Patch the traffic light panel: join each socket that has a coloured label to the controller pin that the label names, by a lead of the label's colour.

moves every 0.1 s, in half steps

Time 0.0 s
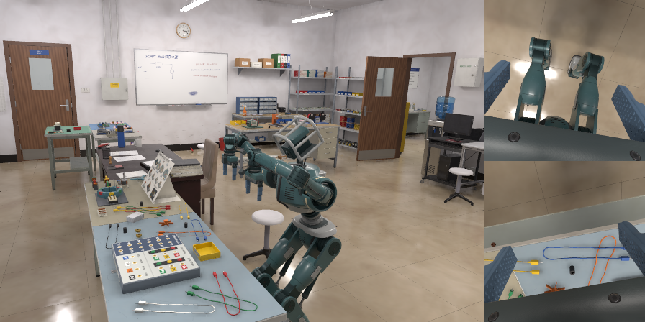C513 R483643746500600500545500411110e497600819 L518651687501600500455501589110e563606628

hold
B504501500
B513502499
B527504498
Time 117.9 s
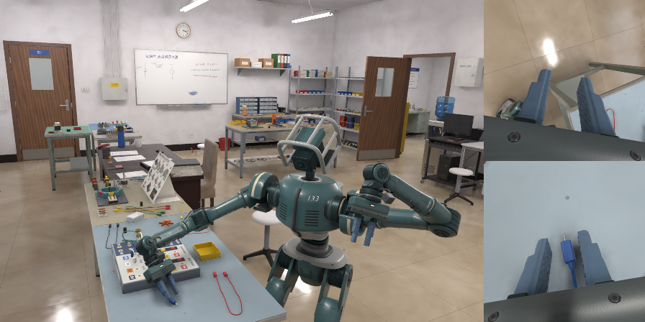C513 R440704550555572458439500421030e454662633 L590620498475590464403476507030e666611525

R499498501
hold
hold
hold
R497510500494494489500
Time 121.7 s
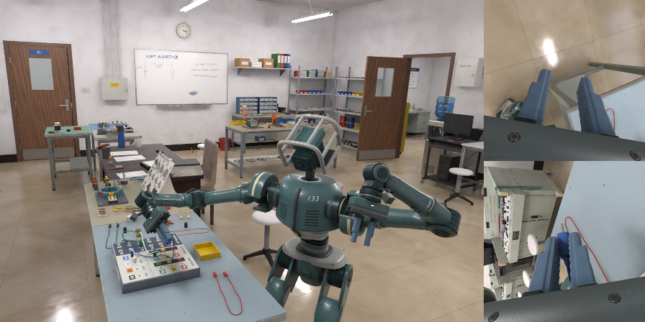C513 R431658573556555438442580519012e449646659 L590620498475590464403476507030e666611525

R482486557530540468500
R481492559531540466500
R480498560531542466500
R480504560533542468500
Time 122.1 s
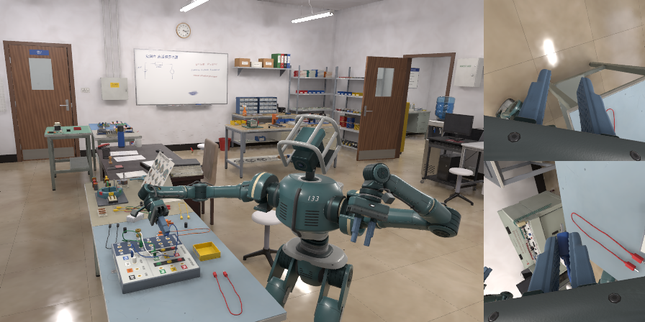C513 R427656585550557435474582551012e451641672 L590620498475590464403476507030e666611525

R480508563533542468500
R480512563530542468500
R478512564530542468500
R477514566530544468500
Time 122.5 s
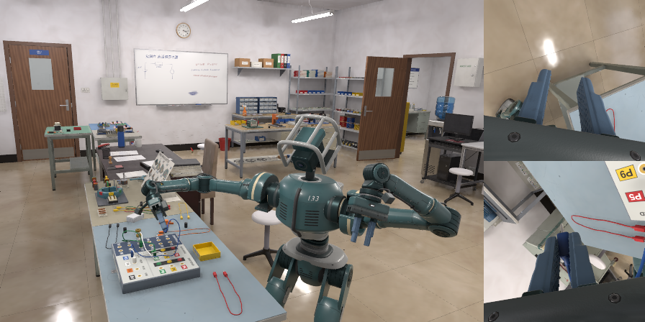C513 R422658599543561433512569571012e455633683 L590620498475590464403476507030e666611525

R477516569533544468500
R477516572531544469500
R476516573529544469500
R475516577529544469500
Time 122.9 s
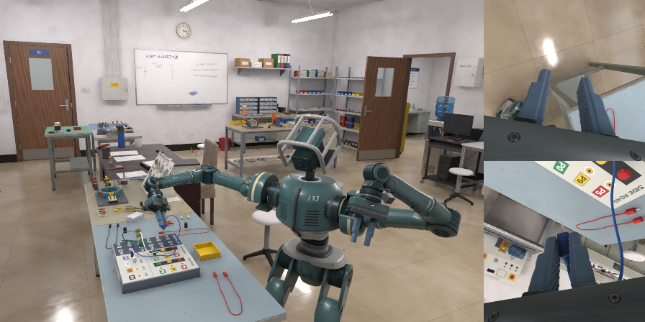C513 R417662615535567435550545574012e460624691 L590620498475590464403476507030e666611525

R473518582529542469500
R471522587529542469500
R469524592527542471500
R467526597526540475500
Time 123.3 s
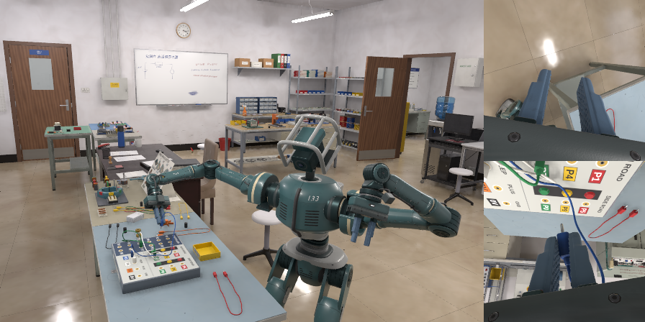C513 R411666634531573438579517559012e463617695 L590620498475590464403476507030e666611525

R468538593523536478500
R469560586519530479500
R478580564514520485500
R489590536507510493500
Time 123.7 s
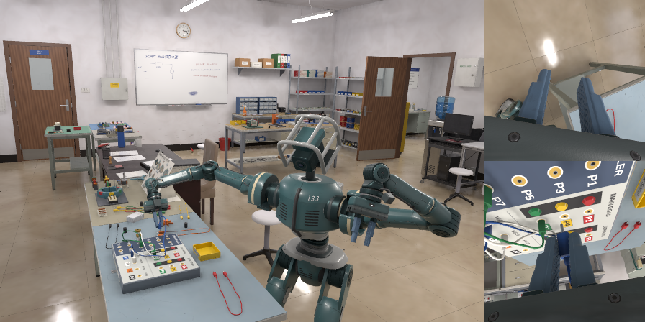C513 R405680650529576442590500544012e462619694 L590620498475590464403476507030e666611525

R496578513
R499558501
R500534500
R500514500
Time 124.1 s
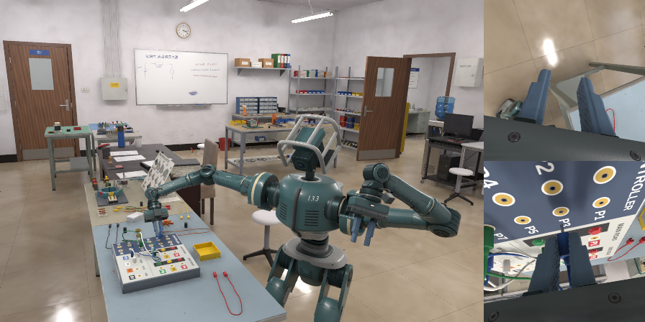C513 R405691651528576442590500544012e460624692 L590620498475590464403476507030e666611525

hold
hold
hold
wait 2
R501506501
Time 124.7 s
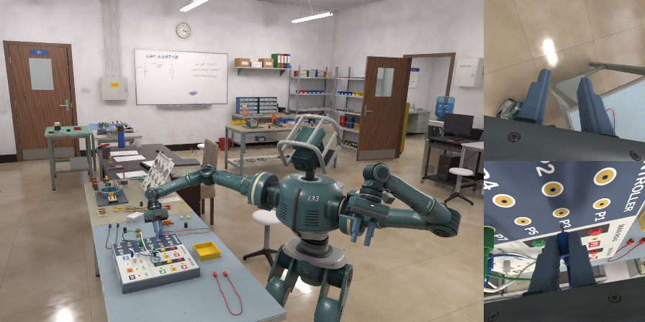C513 R405691651528576442590500544012e460624692 L590620498475590464403476507030e666611525

R503512503
R501512501
R500508500
R500508500
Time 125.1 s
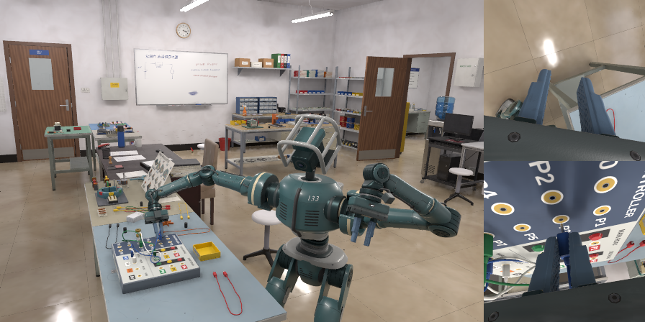C513 R405693651528576442590500544012e460625691 L590620498475590464403476507030e666611525

R500510500
R500512500
R500510500
R500508500
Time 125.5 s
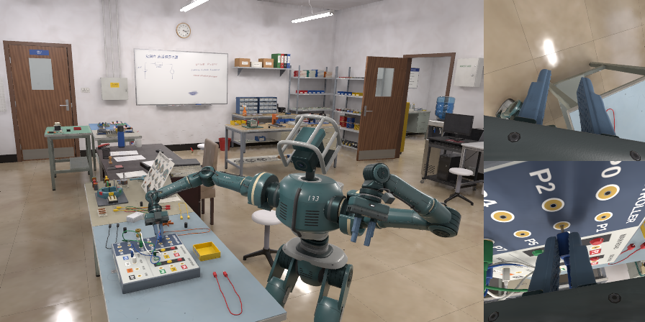C513 R405695651528576442590500544012e459626691 L590620498475590464403476507030e666611525

hold
hold
hold
R500510500
R500516500
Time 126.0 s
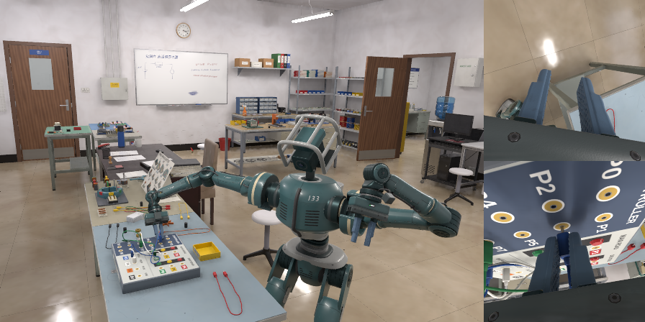C513 R405695651528576442590500544012e459626691 L590620498475590464403476507030e666611525

R500522500
R500522500
R501526501
R501530501
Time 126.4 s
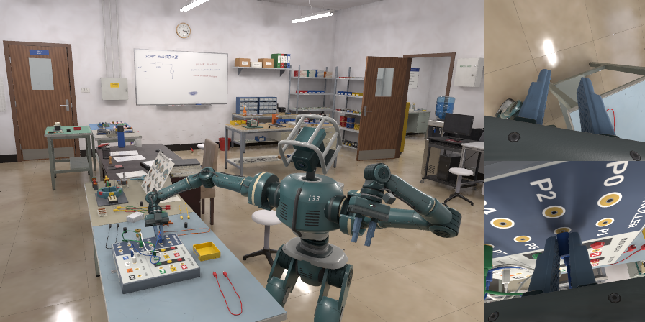C513 R405696651528575441590501544012e459627690 L590620498475590464403476507030e666611525

hold
R501528501506500500500
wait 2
R501532501
R501536501
R501540501
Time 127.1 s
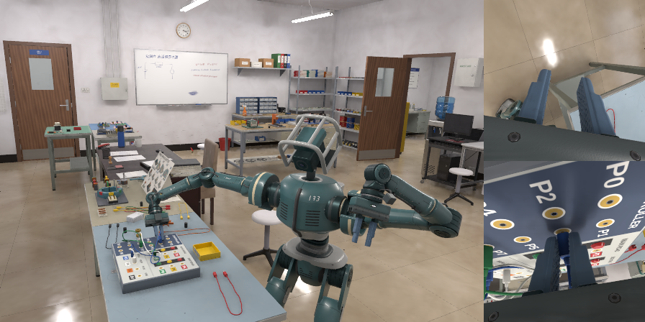C513 R405697651528575440590501543012e459628690 L591620498475590464403476507030e666611525

R501542501
hold
hold
R501546501
R501550501
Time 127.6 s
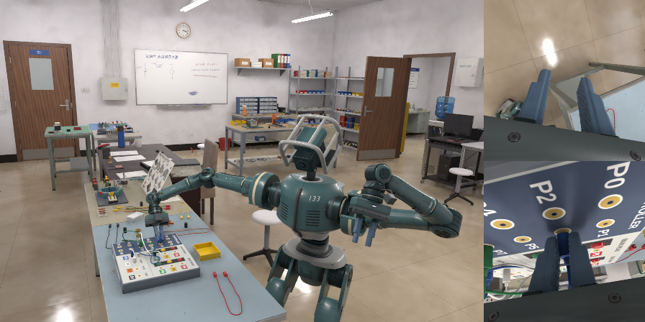C513 R405697651528575440590502543012e458628690 L591620497475590464403476507030e666611525

hold
hold
hold
R501526501
R500510500
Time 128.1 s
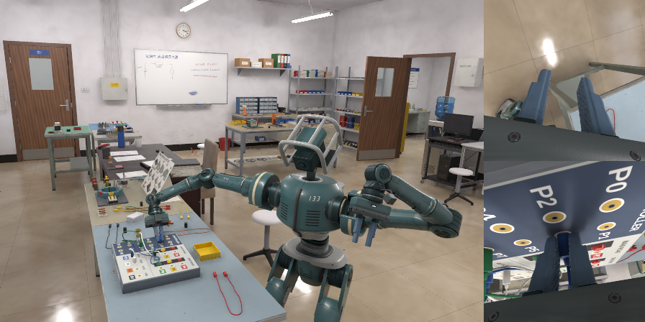C513 R405698651528575440590501543012e458628690 L591620497475590464403476507030e666611525

R500502500
R499496501
hold
R499494501
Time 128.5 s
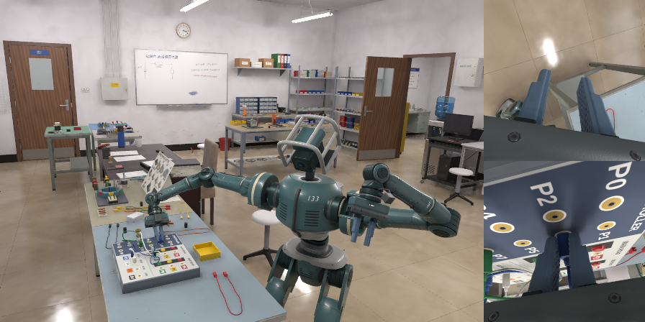C513 R405698651528577442590499544012e459627690 L590620498475590464403476507030e666611524

hold
hold
R500500500
hold
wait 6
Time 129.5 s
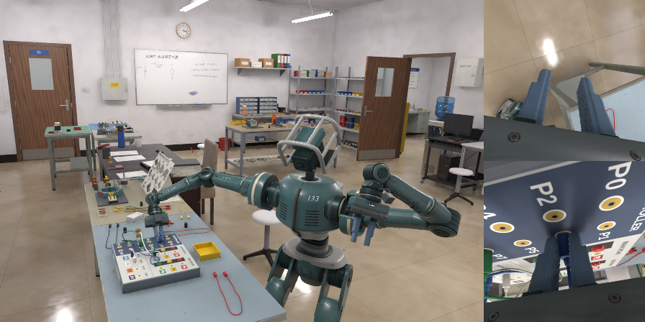C513 R405698651528577442590500543012e459627690 L590620498475590464403476507030e666611525

R500500500500500500510
R500500500500500500509
hold
hold
R499498501
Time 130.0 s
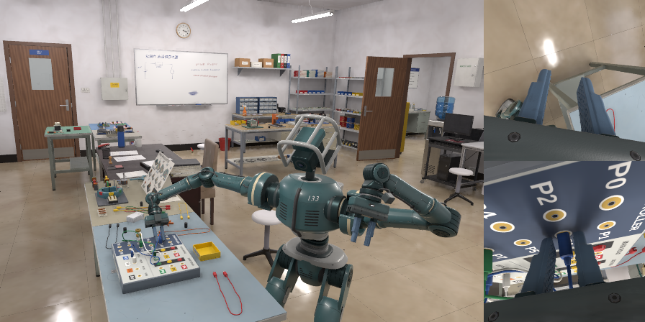C513 R405697651528577442590500543021e459627690 L590620498475590464403476507030e666611525

R495482512
R490462523
R486434530499500501500
R487416529494498503500
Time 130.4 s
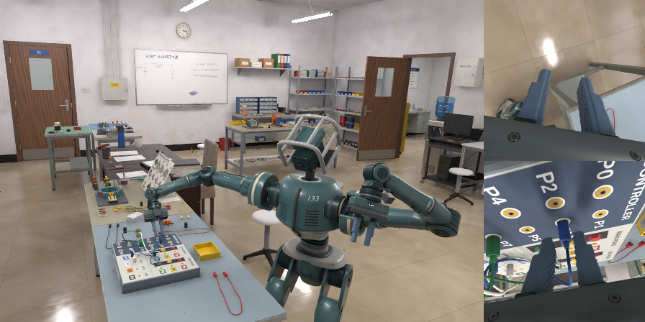C513 R403690655528577442590500543021e459625691 L590620498475590464403476507030e666611525

R490404523485492508500
R492402517476490511500
R495412512476492508500
R497426509480494506500
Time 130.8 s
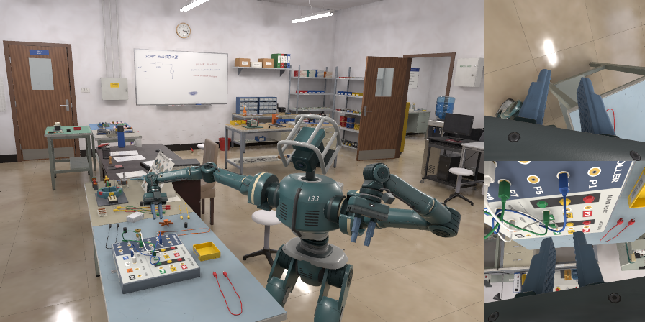C513 R401669659527570433587512547021e461621693 L590620498475590464403476507030e666611525

R497448506487496505500
R497468503493498502500
R500486500
hold
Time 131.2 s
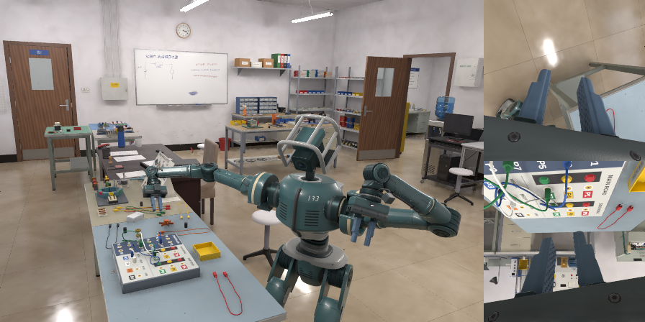C513 R401661660527566429586516548021e461620693 L590620498475590464403476507030e666611525

R500500500
hold
hold
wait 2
R500502500
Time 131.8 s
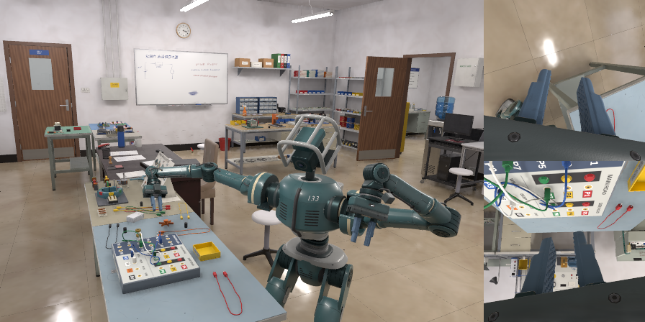C513 R401661660527566429586516548021e461620693 L590620498475590464403476507030e666611525

hold
hold
hold
B500499496
B499495485
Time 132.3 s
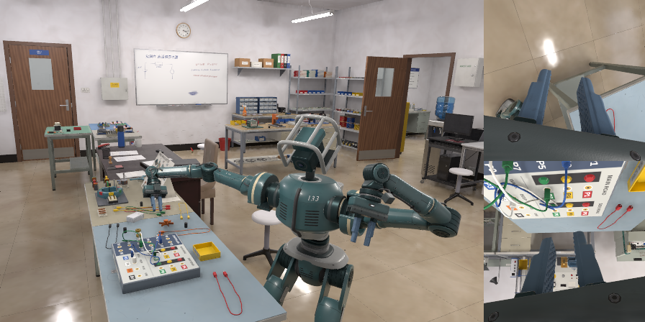C513 R401661660527566429586516548021e461621693 L589620498475590465403476507030e666611524

B497490470
B496485456
B495481444
B493479435
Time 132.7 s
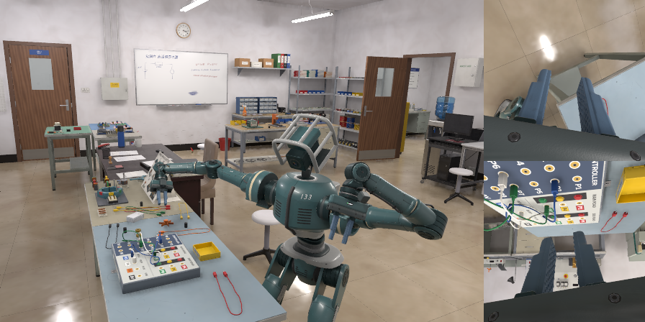C513 R403661686518566427591516537021e466620711 L570620502471590468405476519030e649611519

B492477429
B492476426
B493476427
B493478432
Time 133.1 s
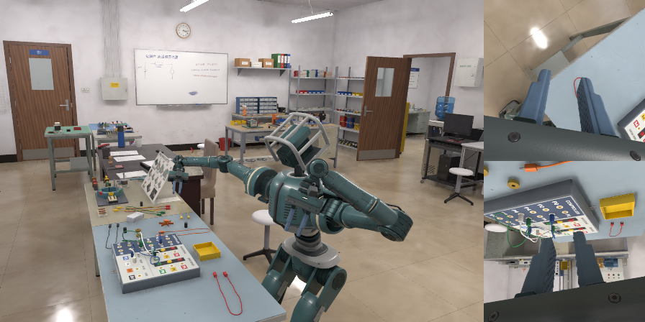C513 R414662731502566425597516516021e481620742 L538620515465590475411476539030e618611515

B494480439
B495483448
B497487460
B498492475
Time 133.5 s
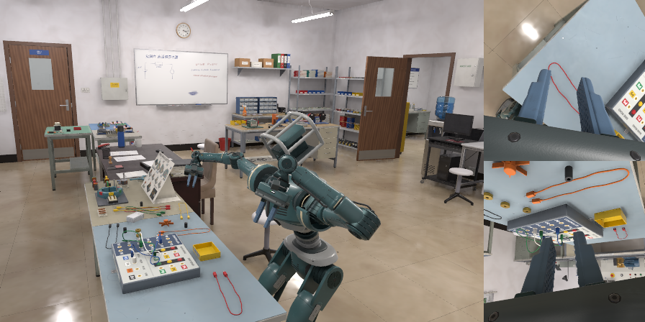C513 R428662762490565425599516501021e496620762 L516620529461590480418476552030e596611516

B499497490
hold
hold
hold
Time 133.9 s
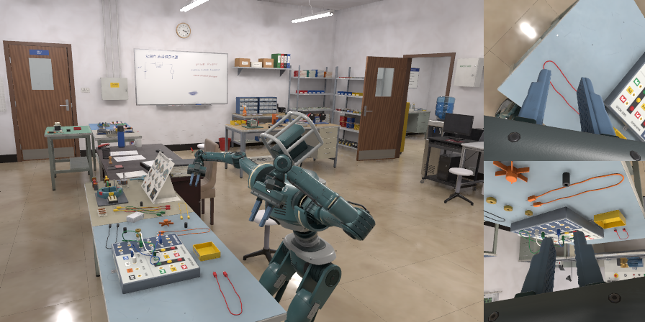C513 R430661765489566425599516499021e498620764 L514620530461590481419476554030e593611516

hold
hold
hold
R497498483499498501509 L492514514
R493494461497496503500 L483530530503500500500
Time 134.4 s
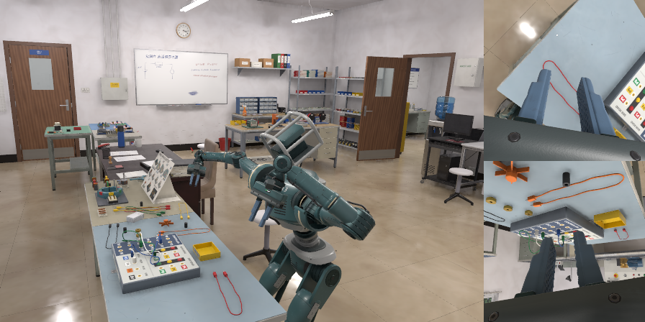C513 R429661764489565425599517500021e499620764 L513621532461590481419476554030e593611516

R488488431496484510500 L471550549511498500500
R483486413496470516500 L463564564518496498500
R483488419505458518500 L459570574524494498500
R486492438513454518500 L458570575530492497500
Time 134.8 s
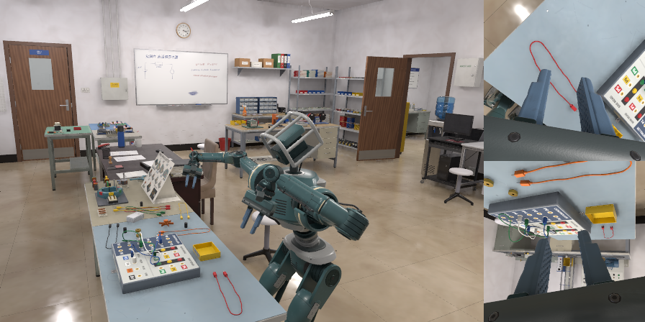C513 R426659748498565424595526519030e498620764 L506634544462592491417471548030e587612515

R491492454519454523500 L458570575534490496500e462502497
R493494461519456529500 L459570574538488494500e460504499
R493494466517460538500 L460568572541486494500e460510499
R493494469513466545500 L460566569542486493500e457518499
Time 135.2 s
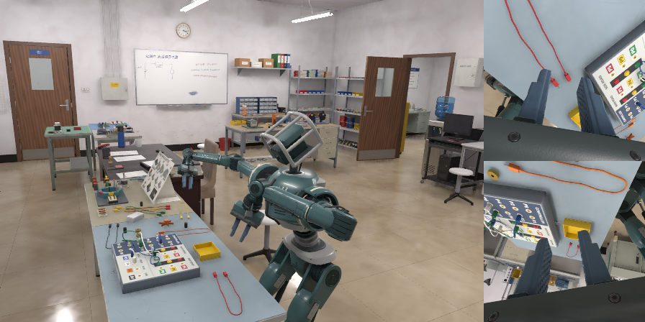C513 R425658739507574433579537549030e495624763 L498647558465593509413464534030e578613515

R495494470508476551500 L461562568543484488500e459520497
R495496473501486552500 L461562565545482487500e456522500
R496496477496498554500 L461562565545480487500
R496496480495506553500 L463562564543478486500
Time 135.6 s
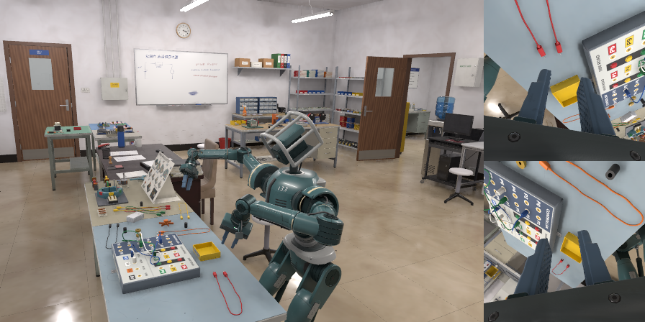C513 R423657733485575436549562562030e507612766 L489662575471588538406466508030e569618515

R498496482495512550500 L464562562542478484500
R495498482496516548500 L463564564540478483500
R497498483498518547500 L463568561539478482500
R497496483500520547500 L465572558537476480500
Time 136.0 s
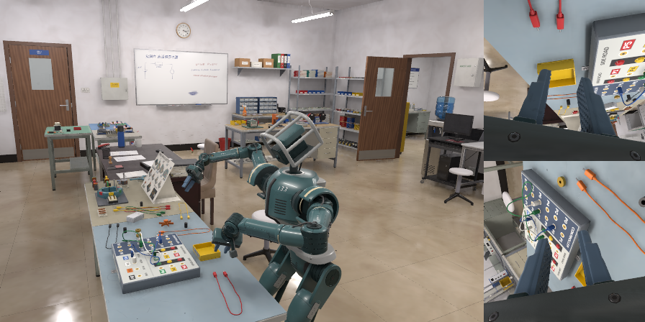C513 R423656729453563437529578556030e522608768 L481676588474577558403480484030e558627516

R495496482505522545500 L469580554536478482500e459552514
R495498482509524544500 L473588546531480485500e467560515
R494498480511522541500 L480588533522484488500e475560515
R495494479514520538500 L488578524514490491500e481552515
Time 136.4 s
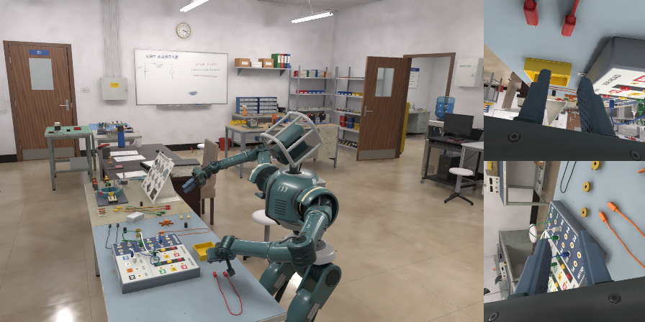C513 R422656724427546450512581557030e533610769 L475694598473566570406497467030e551639519

R493494472512516531500 L494560516507496495500e486536512
R493494466508510521500 L495540509
R493494466503506508500 L497520503
R495496473501502501500
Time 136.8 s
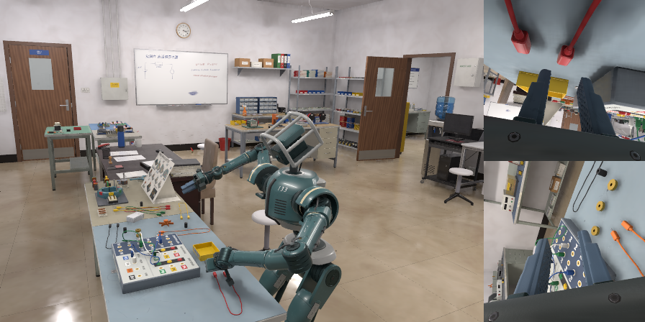C513 R421654718416536459504579562030e531606768 L474703601473564572406500465030e548645521

R495498485
hold
hold
hold
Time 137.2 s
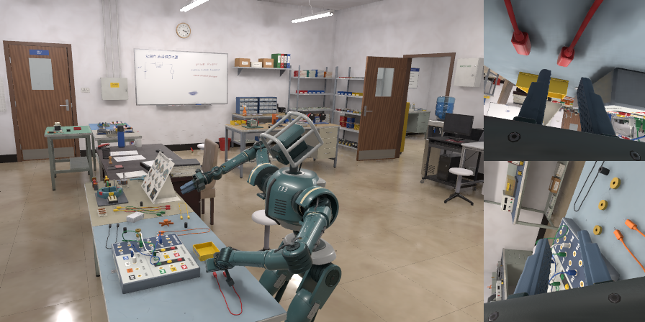C513 R420654716416536459504579562030e529605767 L474703601473564572406500465030e548645521

L504510501500504500500
L507520501500510500500
L507526501
L503524500
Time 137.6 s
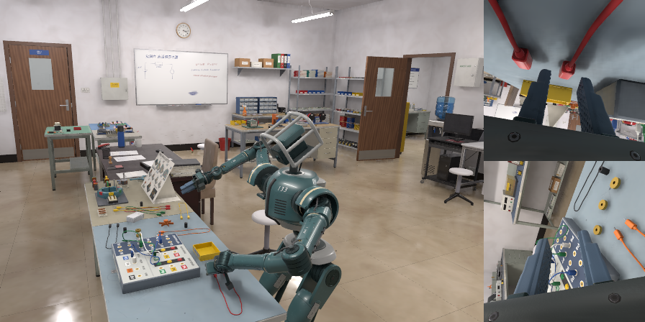C513 R420654716416536459504579562030e529605767 L476707601477564573405500469030e548647522

L500520500
L499514499
L500508500
hold
hold
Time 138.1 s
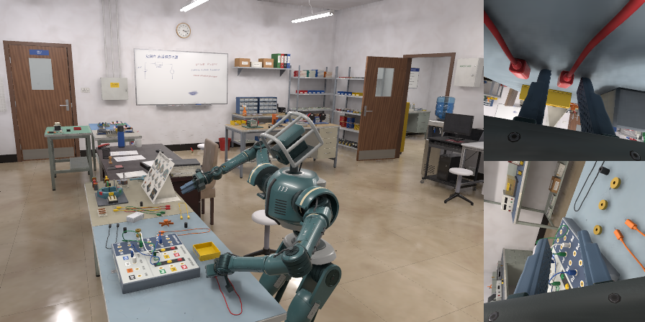C513 R420654716416536459504579562030e529605767 L475709601476564573405500469030e548649523

L500506500500500500470
hold
L496506499497500500500
L496506499
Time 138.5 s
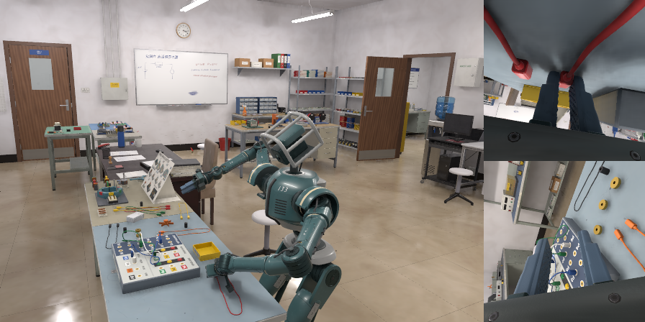C513 R420654716416536459504579562030e529605767 L476709601477564574405500470012e548649523

hold
hold
L499494499
L499472499
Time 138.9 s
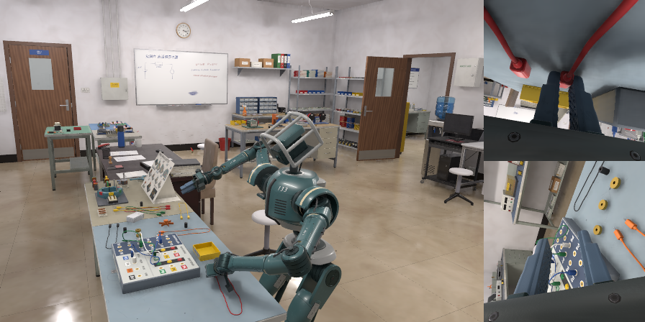C513 R420654716416536459504579562030e529605767 L475708601477564573405500470012e548649523

L503436497497502506500
L510404490493506513500
L516386480488508519500
L524384471483510525500e546424474
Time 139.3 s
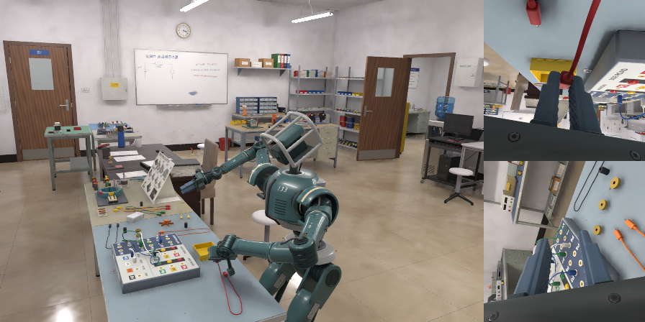C513 R420654716416536459504579562030e529605767 L478688598473567569404488474012e553638519

L527386468478512529500e550430478
L523386472476514532500e550438484
L518386478473514532500
L514386485472516534500
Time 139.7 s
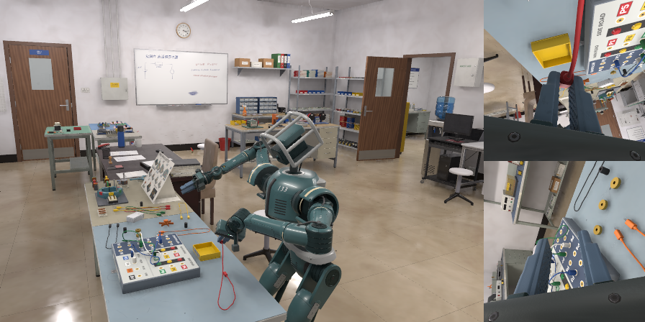C513 R420654716416536459504579562030e529605767 L483663592463571559408462488012e563624515

L510388490470516535500
L505388494469514537500
L504388498466514537500
L504390498463514537500e506444511
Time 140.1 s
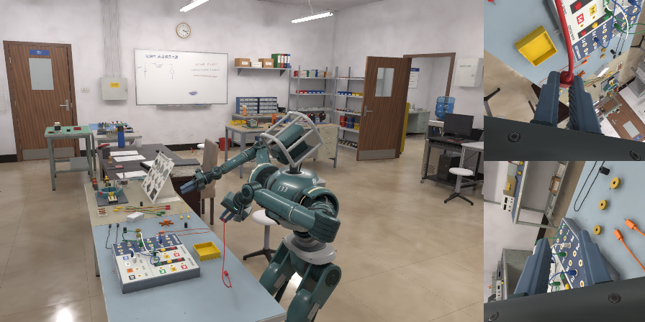C513 R420654716416536459504579562030e529605767 L484639591449573546422438511012e567614516

L501392499462514535500e503442514
L501392499462512535500e505444515
L501392499462510535500
L503390500460510537500
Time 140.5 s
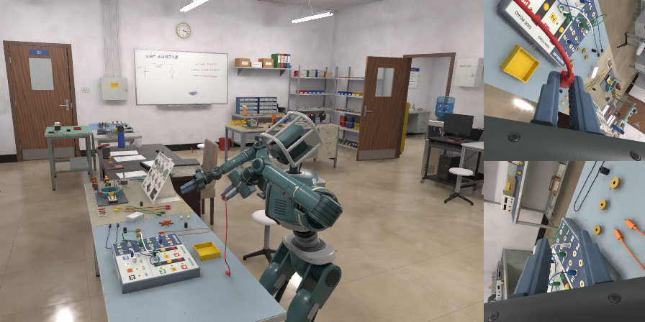C513 R420654716416536459504579562030e529605767 L484616590434568530442427537012e568602519

L501390501459508536500
L501390499457506534500
L501390499457504534500e505446527
L500390497459504533500e508448529
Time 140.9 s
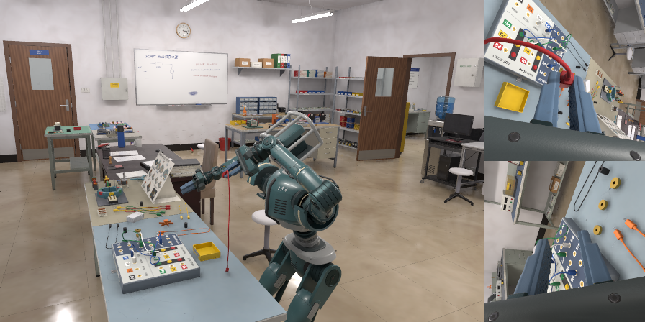C513 R420654716416536459504579562030e529605767 L485592590419557514462431562012e568592524

L498390490460502531500e507456528
L495390479459500530500e506464522
L487398458460498528500e509476514
L479414437463498528500
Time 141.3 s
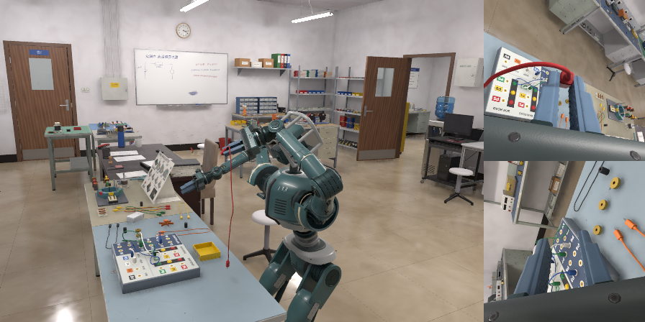C513 R420654716416536459504579562030e529605767 L483570583408540499476446581012e569584529

L470440415466496525500
L462466397467496524500
L459488394471494522500
L464506404475494518500
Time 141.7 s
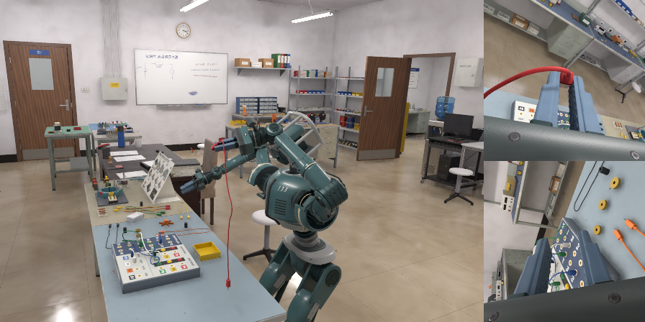C513 R420654716416536459504579562030e529605767 L475564562403523489481462591012e572590524

L470512418479496514500
L475512433486498509500
L481510450492498506500
L487508467495498506500
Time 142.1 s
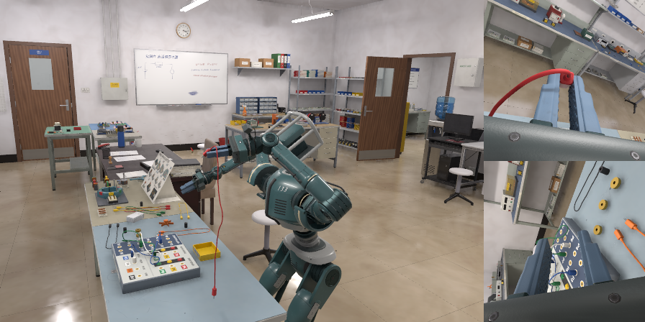C513 R420654716416536459504579562030e529605767 L470566549402516486481470594012e575597520

L494504480497498503500
hold
hold
hold
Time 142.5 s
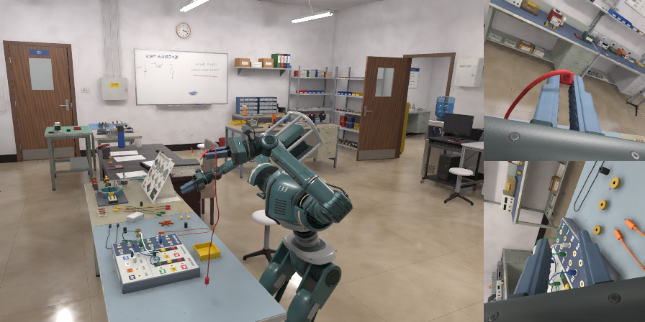C513 R420654716416536459504579562030e529605767 L470566548402515485481471594012e575599520

L500500500
hold
hold
hold
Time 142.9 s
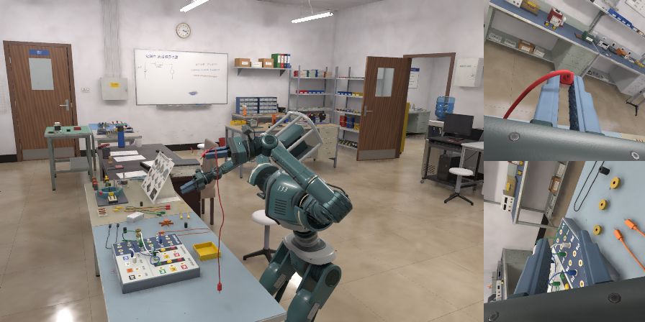C513 R420654716416536459504579562030e529605767 L470566548402515485481471594012e575599520

hold
hold
hold
hold
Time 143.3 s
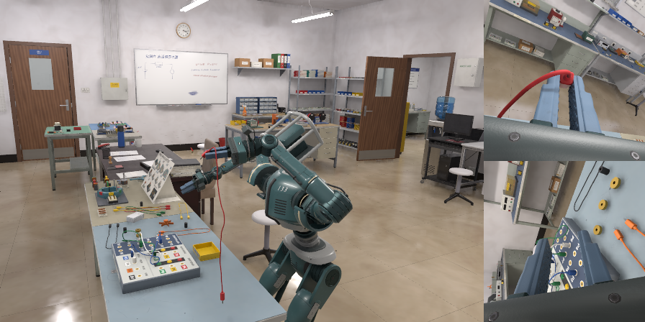C513 R420654716416536459504579562030e529605767 L470566548402515485481471594012e575599520

hold
hold
hold
hold
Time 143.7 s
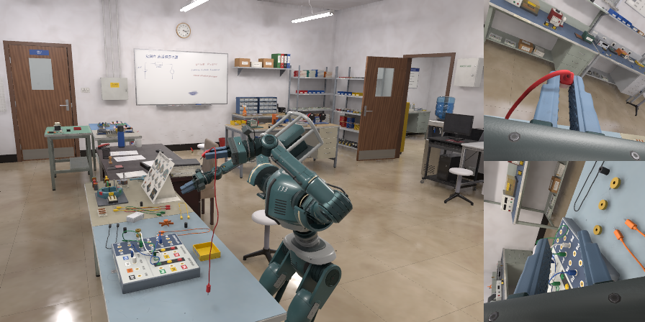C513 R420654716416536459504579562030e529605767 L470566548402515485481471594012e575599520

hold
hold
hold
hold
